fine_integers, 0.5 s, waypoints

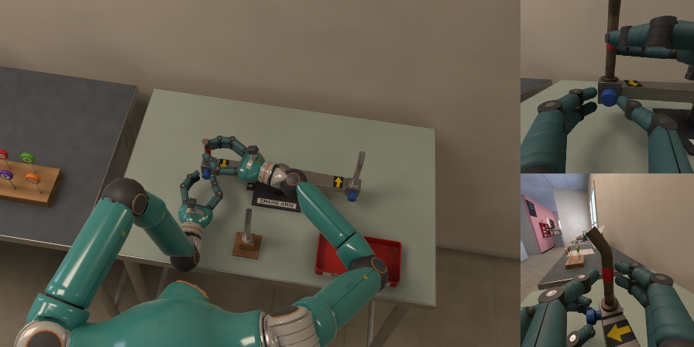R 576 -96 162, 47 88 1, 88 -47 0, 21, tips 0 -20 145, 12 18 146, -12 18 146. L 538 -72 80, 97 -23 -1, -23 -97 0, 28, tips 0 23 146, 12 -22 147, -12 -22 147. Base. Camera -307 -121 1454, 53 -6 -85, -8 -100 3
57639,-9645,16159,-15514,-9337,-15611,2144,0,-2015,14504,1151,1839,14646,-1151,1839,14646,53814,-7230,8001,21012,-2501,20906,2788,0,2265,14568,1152,-2233,14658,-1151,-2233,14658,0,0,0

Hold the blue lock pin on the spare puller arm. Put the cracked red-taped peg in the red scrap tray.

57906,-9125,16187,-15536,-9344,-15621,0,0,-1288,14462,1152,1078,14652,-1151,1388,14655,54290,-7315,7991,21022,-2500,20896,1732,0,2089,14573,1152,-1300,14661,-1152,-1301,14661,-2,-10,0
